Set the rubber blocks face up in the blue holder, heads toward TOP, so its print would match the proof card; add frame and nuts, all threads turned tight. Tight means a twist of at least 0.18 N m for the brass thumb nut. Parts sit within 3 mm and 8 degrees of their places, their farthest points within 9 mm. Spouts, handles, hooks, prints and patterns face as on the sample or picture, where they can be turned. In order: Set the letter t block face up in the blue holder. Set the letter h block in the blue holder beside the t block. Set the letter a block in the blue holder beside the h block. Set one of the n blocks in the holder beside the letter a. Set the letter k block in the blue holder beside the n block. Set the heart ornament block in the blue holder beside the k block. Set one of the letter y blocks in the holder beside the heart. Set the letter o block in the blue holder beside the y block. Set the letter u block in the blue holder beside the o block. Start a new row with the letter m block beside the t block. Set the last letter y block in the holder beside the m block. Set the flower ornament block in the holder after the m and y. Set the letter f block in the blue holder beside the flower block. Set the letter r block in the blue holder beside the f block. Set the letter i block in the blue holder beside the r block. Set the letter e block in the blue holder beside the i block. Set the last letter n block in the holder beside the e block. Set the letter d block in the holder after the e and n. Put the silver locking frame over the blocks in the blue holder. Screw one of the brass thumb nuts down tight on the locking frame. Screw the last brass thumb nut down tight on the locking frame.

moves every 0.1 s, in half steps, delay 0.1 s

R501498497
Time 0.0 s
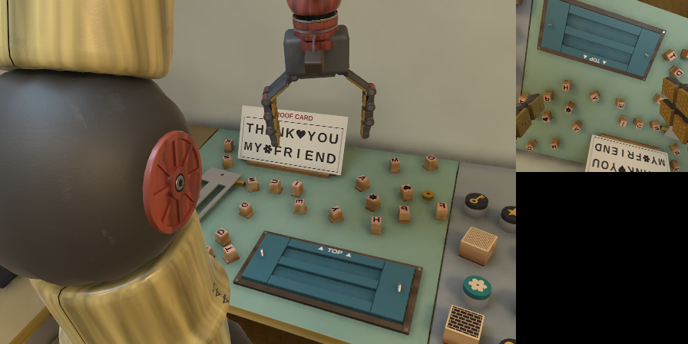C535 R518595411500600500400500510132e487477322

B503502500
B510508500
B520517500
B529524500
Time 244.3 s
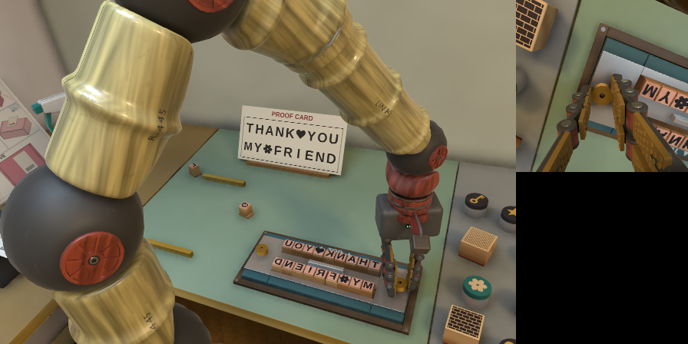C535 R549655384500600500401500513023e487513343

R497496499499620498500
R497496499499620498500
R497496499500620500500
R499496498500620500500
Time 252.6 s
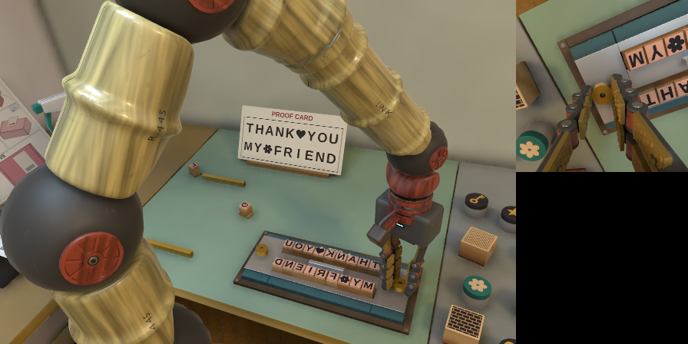C535 R549655384500600500437500578023e487513343

R497496499499626498500
R497496499500628500500
R497496499500628500500
R497496499500628500500
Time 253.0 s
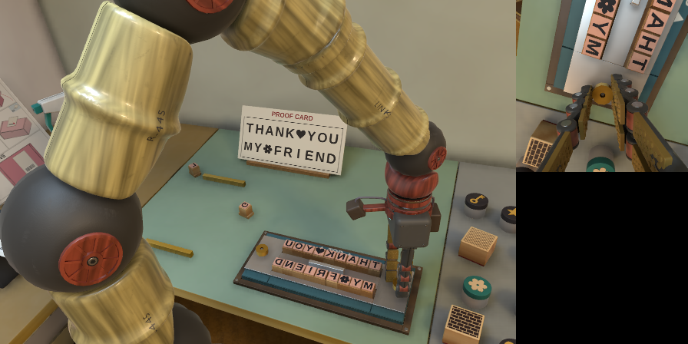C535 R549656384500600500519500598023e487513343

R497496499500628500500
R497496499500628500500
R497496499500626500500
R497496499500626500500
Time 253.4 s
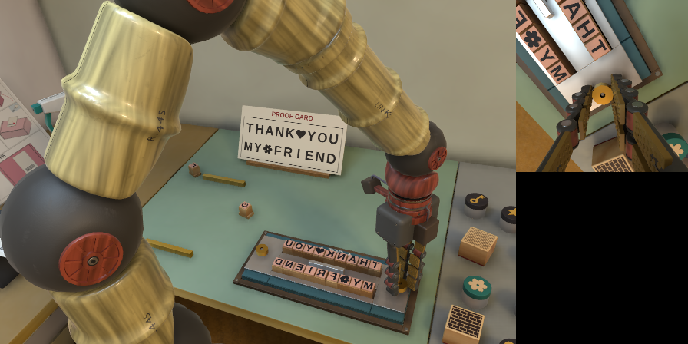C535 R549656385500600500588500548023e487513343

R497496499500628500500
R497498499500628500500
R497498499500620500500
R497496499498578501500
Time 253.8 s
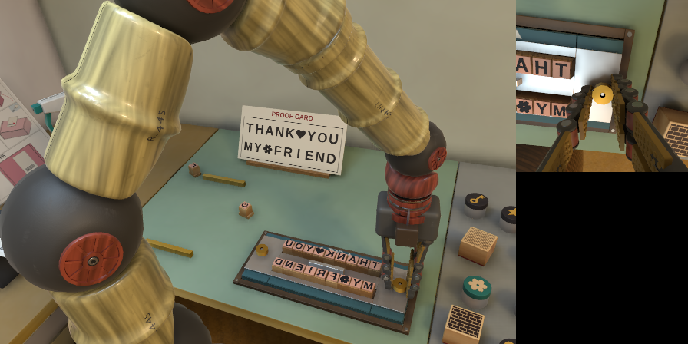C535 R549656385500600501593500463023e487513343

R497496499498534501500
hold
hold
R497496497500500500510
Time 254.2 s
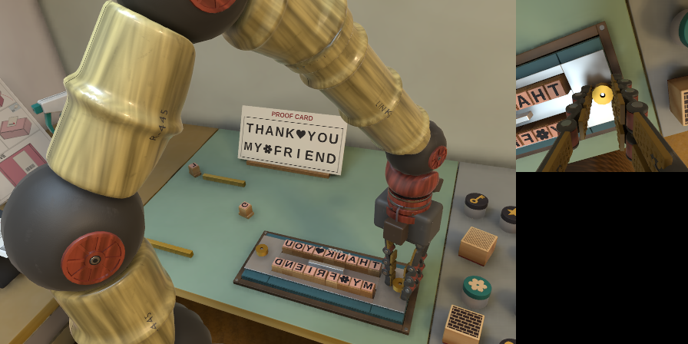C535 R549656385500600500574500433023e487513343

R497496497500500500507
hold
hold
hold
hold
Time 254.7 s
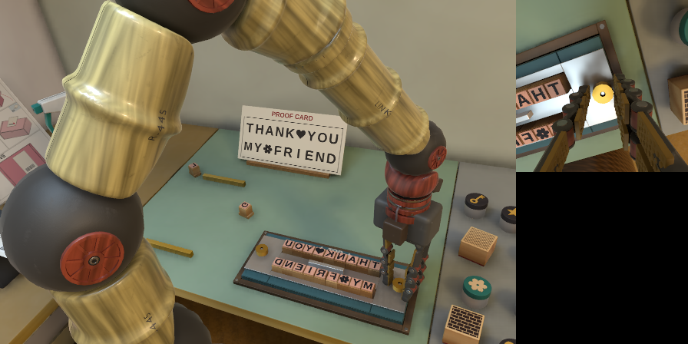C535 R549655385500600500574500433030e487513343

R500496500
R500480500
R499466498502492499500
R497470497502450499500
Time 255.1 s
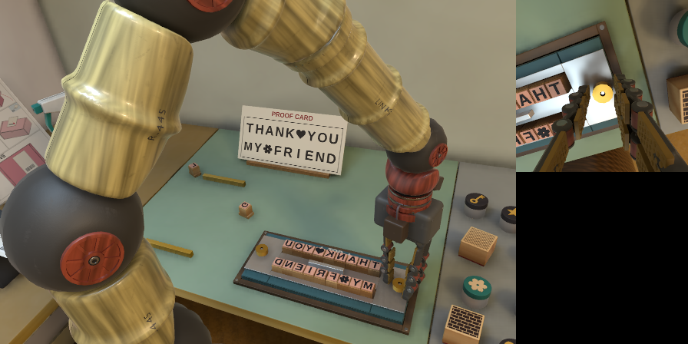C535 R549654385500600500574500433030e486513343

R496486495500404500500
R499498498500376500500
R500498500500372500500
R498498496500372500500
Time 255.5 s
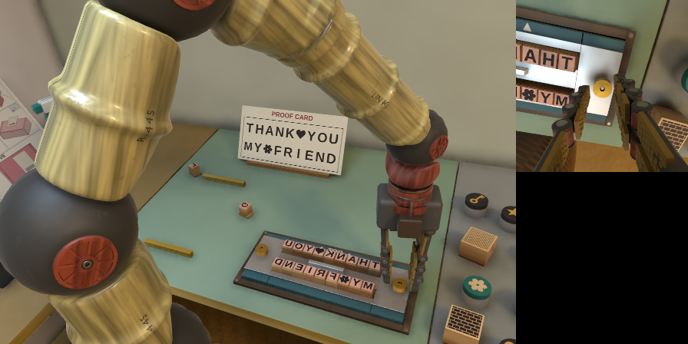C535 R549651385500600500600500492030e484512341

R497496497500372500500
R498496496500370500500
R499496498500370500500
R499498498500370500500
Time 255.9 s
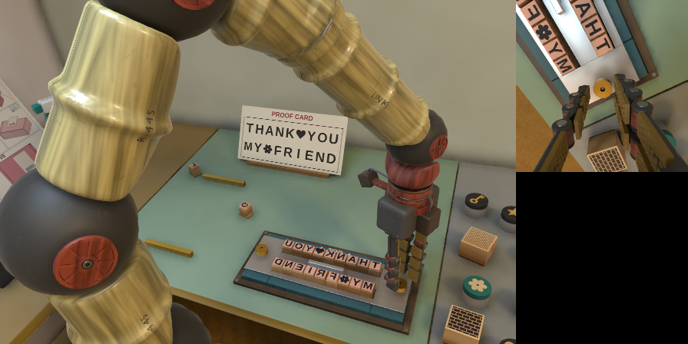C535 R549651384500600500569500572030e484512341

R499498498500372500500
R499496498500372500500
R499496498500372500500
R499496498500370500500
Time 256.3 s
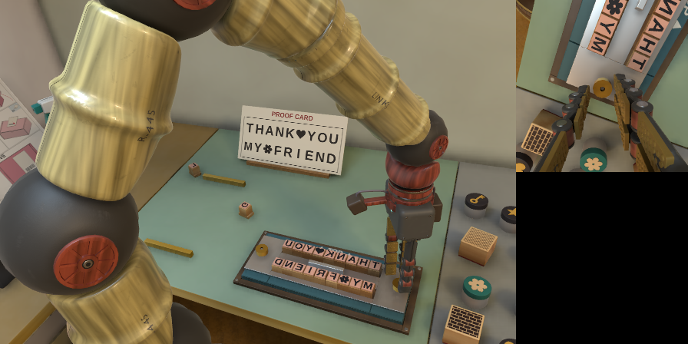C535 R549651384500600500488500599030e484512341

R499498498500370500500
R499498498500370500500
R497496499500372500500
R497496499500372500500
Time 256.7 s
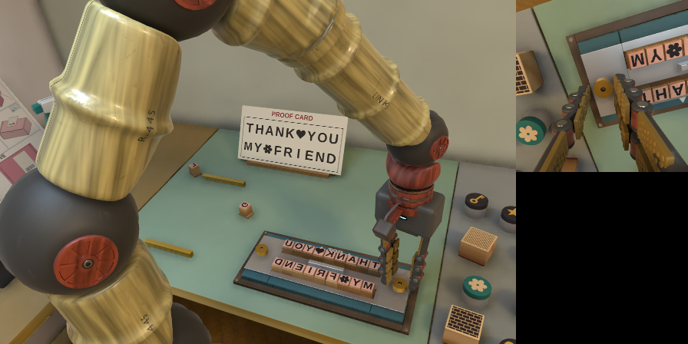C535 R549651384500600500415500553030e484512341

R498496501500372500500
R498498501500370500500
R498496501500370500500
R497496499500370500500
